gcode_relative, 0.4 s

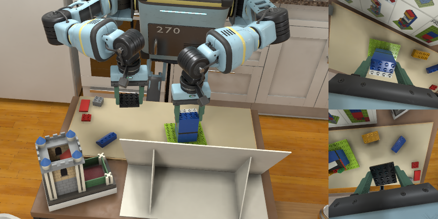R 528 -155 144, -1 0 -100, 16 -99 0, 63. L 571 38 128, -1 3 -100, 18 -98 -3, 63. Base. Camera 1503 -28 956, -76 -1 -65, -6 100 5

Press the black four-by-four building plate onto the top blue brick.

T1 G91 G1 X0.0 Y0.0 Z0.0 A0.0 B0.0 C0.0 S53.1
T2 G91 G1 X-2.8 Y-17.7 Z-5.5 A0.1 B0.0 C2.2 S44.4
